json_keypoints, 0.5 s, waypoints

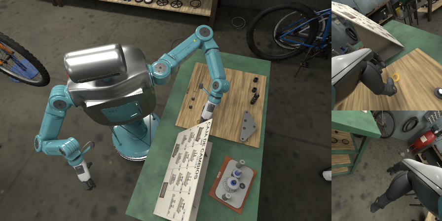R 425 -226 17, -10 0 -100, 100 0 -10, 96, tips 15 -12 123, 21 106 124, 4 106 125. L 300 405 48, -11 -18 -98, -86 52 0, 22, tips 17 -21 106, 17 -73 108, 6 -43 74. Base. Camera 741 138 1026, -49 8 -87, 26 96 -6
{"right": {"points": [436.4, -226.3, 136.4, 367.1, -226.3, 22.5, 482.5, -226.3, 11.3], "thumb": [15.0, -12.0, 123.1], "index": [21.2, 105.6, 124.3], "middle": [4.0, 106.3, 125.3]}, "left": {"points": [312.9, 426.7, 165.5, 282.2, 416.0, 48.1, 318.3, 394.1, 48.2], "thumb": [16.9, -20.7, 106.4], "index": [17.0, -72.5, 107.9], "middle": [5.7, -43.4, 73.7]}, "base": [0.0, 0.0, 0.000]}

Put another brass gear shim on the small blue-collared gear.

{"right": {"points": [436.2, -226.4, 136.5, 367.0, -226.3, 22.5, 482.5, -226.3, 11.5]}, "left": {"points": [310.5, 420.4, 122.5, 279.8, 409.6, 5.1, 315.8, 387.8, 5.2], "thumb": [16.9, -20.6, 106.4], "index": [17.0, -72.6, 107.9], "middle": [5.7, -43.8, 73.4]}, "base": [0.1, -0.1, 0.000]}
